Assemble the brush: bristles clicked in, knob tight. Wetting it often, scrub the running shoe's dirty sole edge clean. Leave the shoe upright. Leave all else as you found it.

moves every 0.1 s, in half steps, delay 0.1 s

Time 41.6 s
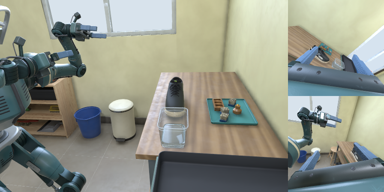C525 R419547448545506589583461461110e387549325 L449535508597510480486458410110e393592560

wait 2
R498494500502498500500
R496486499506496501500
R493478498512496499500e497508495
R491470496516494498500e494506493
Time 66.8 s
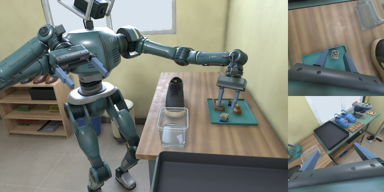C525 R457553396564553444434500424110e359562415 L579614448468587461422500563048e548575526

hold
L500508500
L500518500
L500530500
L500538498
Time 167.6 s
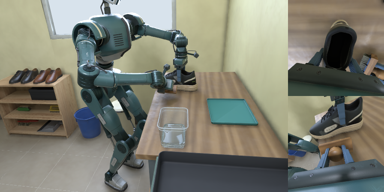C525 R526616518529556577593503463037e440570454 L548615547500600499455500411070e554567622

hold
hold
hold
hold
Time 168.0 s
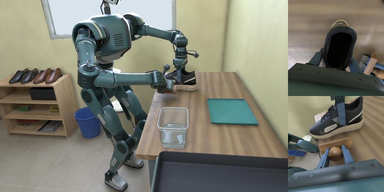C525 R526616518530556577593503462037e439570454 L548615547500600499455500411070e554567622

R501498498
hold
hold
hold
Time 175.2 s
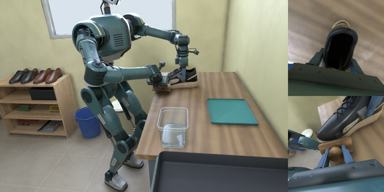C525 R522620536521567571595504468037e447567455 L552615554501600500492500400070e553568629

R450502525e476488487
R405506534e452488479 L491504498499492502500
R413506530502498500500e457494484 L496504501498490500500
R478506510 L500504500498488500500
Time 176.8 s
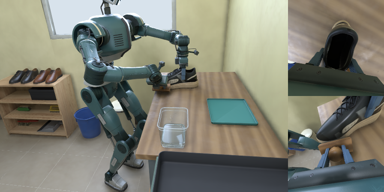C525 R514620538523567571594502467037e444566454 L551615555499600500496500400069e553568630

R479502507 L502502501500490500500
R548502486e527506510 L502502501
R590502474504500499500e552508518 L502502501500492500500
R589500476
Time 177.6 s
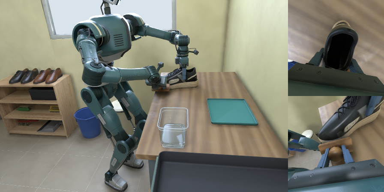C525 R513621537524564573594502466037e442567453 L552615556500600501501501400070e553568631

R478500510
R545502489504498501500
R588502474504498499500 L500502498498496500500
R586500475503500497500 L500502500498494500500
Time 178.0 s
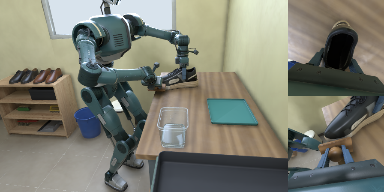C525 R515621537523563574594504467037e441567454 L552615556500600501501501400070e553568631

R517500496
R443500520e464490486
R404500530504502499500e444484481 L500502500498494500500
R416500527e449490486 L500502502498492500500
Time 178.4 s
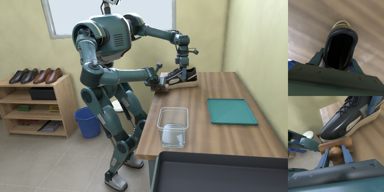C525 R514621537525562574594502467037e443568454 L552615556500600501502501400070e553568631

R481502507 L500502502498492500500
R550502486502498501500 L501502504500490500500
R592500473504498499500 L501502504500490500500
R590500474 L501500506498490500500
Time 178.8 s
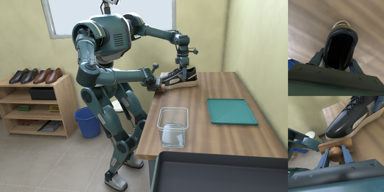C525 R516621536524561576595503468037e442569455 L552615557500600501507501400069e553568632

R523500492 L501502506498488500500
R448500515501504498500 L499500506498488500500
R410500528504504499500 L500502508498486500500
R422498525 L502500510498486500500
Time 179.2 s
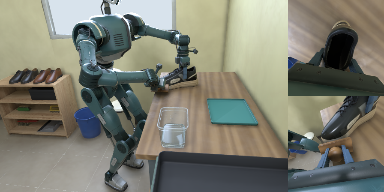C525 R511621537526560576594502466037e438569454 L553615559500600501514501401069e553568634

R489500505 L502500510498484500500
R557502482e537504507 L504500509500484498500
R599500467 L502502510498484500500
R597500468 L502502510498482500500
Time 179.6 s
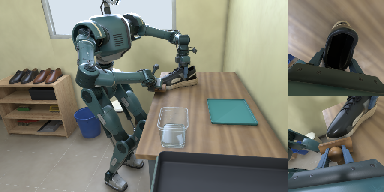C525 R518621534525559577594504467037e442569455 L554615562499600501523501403070e552569636

R532500488 L502500510500482498500
R458500512500504498500 L502500510500482498500
R418500526 L503500514498480499500
R430498524 L503500514498478500500
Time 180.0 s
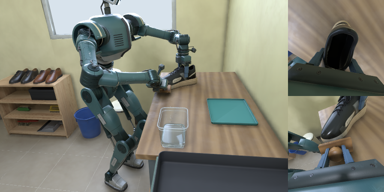C525 R515621534527559576594502465037e439569454 L554615564500600501533501406070e552569639

R495500503 L505500511498480500500
R555500482502500501500 L505500511498480499500
R560500483 L501502506498486500500
hold
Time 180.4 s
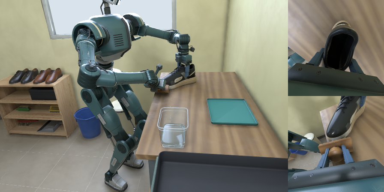C525 R519621532525559577594504466037e441570455 L555615567499600501544501410070e551569642

R508500500500502498500
R504500501 L499500496
R512500499
R550500486e531500509 L500500502498490499500
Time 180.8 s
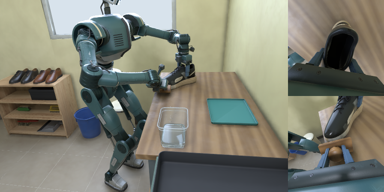C525 R519621532525559576594503466037e442570455 L555615567499600501544501410069e551569642

R579500477 L502502508498482499500
R535500491 L502502510498480500500
R468498514500504498500 L502502510498478499500
R429500528 L500500508500478498500
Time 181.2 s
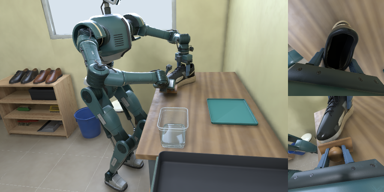C525 R525621530527560576594503465037e446570456 L555615569499600501554501416069e551569644

R431500527502502500500 L501500504500482498500
R488500509
R545500491 L504500499498488499500
R560500485 L502502501498486500500
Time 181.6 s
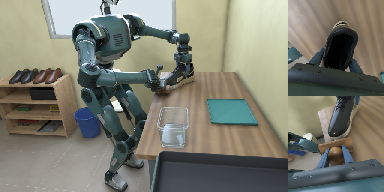C525 R521621531526560576594503465037e443570455 L555615571500600501560501420069e550569645

R547498489 L499502502496484501500
R562498483 L499502502498486500500
R581498478 L497502497
R526500498e516496504 L497502495498498500500
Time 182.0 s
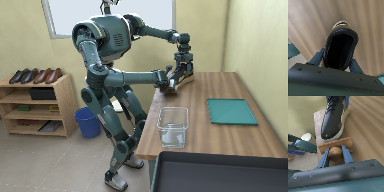C525 R533621527526559576594503466037e451571458 L556615572500600501566501425070e550569646

R452500522 L497502497498496500500
R412500534 L498502499498492499500
R425498531502502501500 L498502499498488499500
R490500509 L500502498498486500500
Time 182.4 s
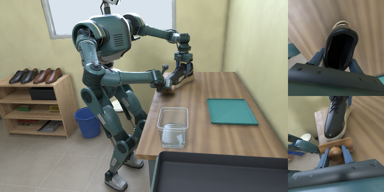C525 R522621531529560575593502463037e442569454 L555615573499600501567501425069e550569647

R556502486502500501500 L500502498498486499500
R594500473502504500500
R590500474501510498500
R520500499501514498500 L499504494498498500500
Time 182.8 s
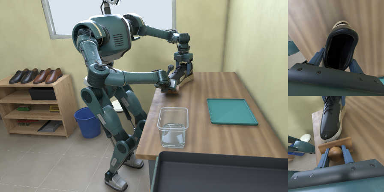C525 R535621526528560575593504462037e451571458 L556615573500600501571501429070e550569647

R447500527500514498500
R405500548500510500500e439478472 L497502495
R417498549502510500500e454480480
R480500519504508499500e488492495
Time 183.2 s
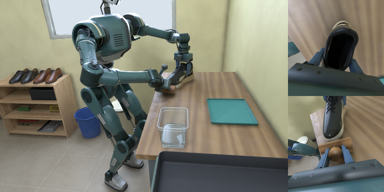C525 R523621530536560571589502454037e443568454 L556615573500600502569501428070e550569647

R543502489504506501500e520508507
R585502467502508501500
R584500463500512500500
R522500497500514498500
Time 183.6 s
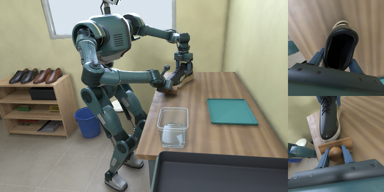C525 R531621526538560571587504450037e444568455 L556614573500600502572501430070e550569647

R455502534499516496500
R416502562501514498500
R423500562502508500500
R482498527504508501500e501490498
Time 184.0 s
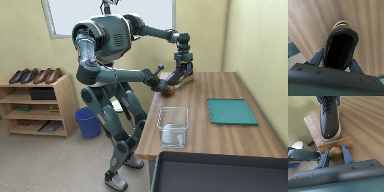C525 R520621533547560565580501440037e439563452 L556614574500600502569501428069e550569647

R540500486504508501500e522498505
R578500456502508500500
R584498448501512498500
R537500483501514496500
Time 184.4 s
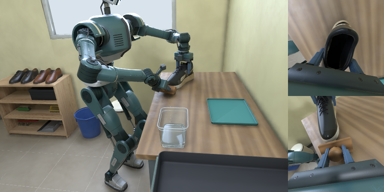C525 R529621526547560564578504438037e443564453 L557614574501600502572501431070e550569647

R483502523499516496500
R449502554501512498500
R435502572504504499500
R450498564504504499500
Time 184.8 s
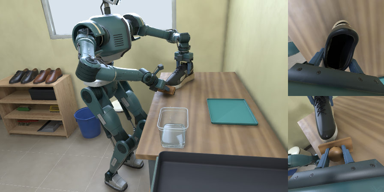C525 R523621530553560559573502432037e441561452 L557614573501600502570501429069e550569647

R497498521
R539500484
R546500478e535470500
R532498488e517490502
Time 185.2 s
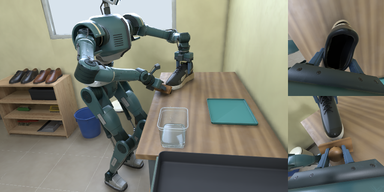C525 R522621532552560560573504432037e441562452 L557614574501600502573501432070e550569647

R520498497
hold
hold
R510492489
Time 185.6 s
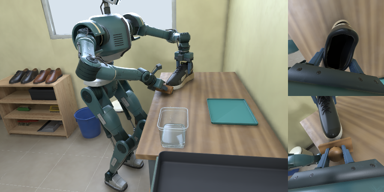C525 R522621532552561560574504432037e442561452 L557614574501600502574501432070e550568647

R503482479
R487466464501506498500
R475452448498506500500
R480436437497510505500
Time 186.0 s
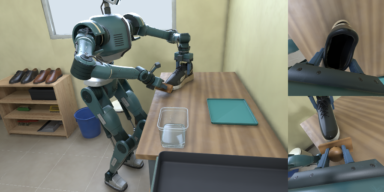C525 R520616526555560558571503430037e437558450 L556615572499600500572501430070e550569647

R492428432496514509500
R499422430497518511500 L498504499500506498500
R505418429497520513500e462456497 L497504495500512498500
R507420426495520514500e467460498 L497504488501522498500
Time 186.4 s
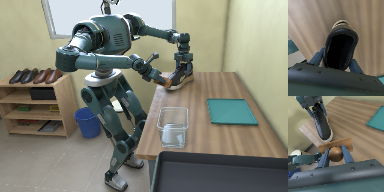C525 R518597510557566549561507421037e422547448 L556615572499600499569500428070e550569647

R507426420495522514500e471466501 L498502482502532500500
R509442411495524514500 L497502478502538500500e504506476
R509458401494526516500 L496502474500538498500e506508474
R509476393492530518500e492482502 L493502473500538500500
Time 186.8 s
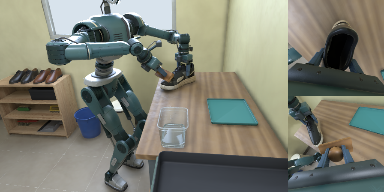C525 R520585491557574537545510411037e417542448 L555615567499600500549500413070e551570642

R508484389492532518500 L493500471500540498500
R507494387492532518500 L492500467500540498500
R506502383493534520500 L492500467500538498500
R506508383493534520500 L492500467500536500500
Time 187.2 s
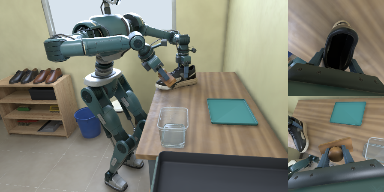C525 R521583466552583520521510403037e418539448 L553615561500600501522501402070e552569635

R507510385490532519500 L492500469498532500500
R505512386490532519500 L494500475498524499500
R505514386493532520500e537486501 L498500482498516499500
R504516390492530518500e544484502
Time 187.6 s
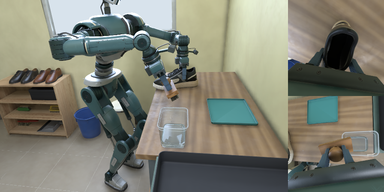C525 R521585444543590506499507400037e422538448 L552615556499600501503501400070e553569631

R504514400492528516500 L501500498498502499500
R502510425493522514500
R502508450496514509500
R503504477497508503500 L500500500
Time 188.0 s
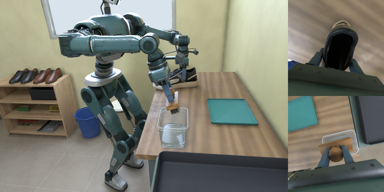C525 R522587425532595495480502402037e431535449 L552615555500600500501500400070e553569630

R501500494498502500500
R500498500
hold
hold
